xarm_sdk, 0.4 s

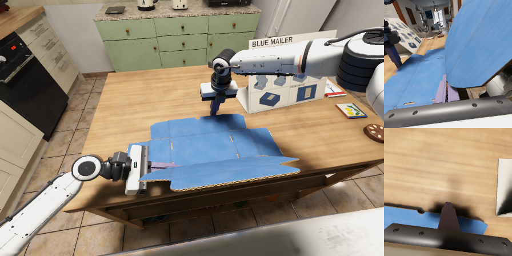R 597 -176 872, 14 0 -99, 0 -100 0, 0. L 341 -14 893, 0 -90 -43, -100 0 -2, 2. Base. Head -9 52. Camera 144 -11 1360, 62 -9 -78, -15 -99 0
right.set_servo_cartesian([596.6, -175.9, 872.0, 179.8, -8.2, 0.0])
right.set_gripper_position(0)
left.set_servo_cartesian([341.2, -13.6, 893.4, -177.6, -64.5, -92.3])
left.set_gripper_position(16)
base.move(0.0, 0.0, 0.0)
head.move(-8.7, 51.5)

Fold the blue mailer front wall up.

right.set_servo_cartesian([583.6, -175.8, 877.0, 179.8, -8.0, 0.0])
left.set_servo_cartesian([341.1, -13.5, 890.6, -179.2, -64.6, -90.9])
left.set_gripper_position(0)
base.move(0.0, 0.1, 0.0)
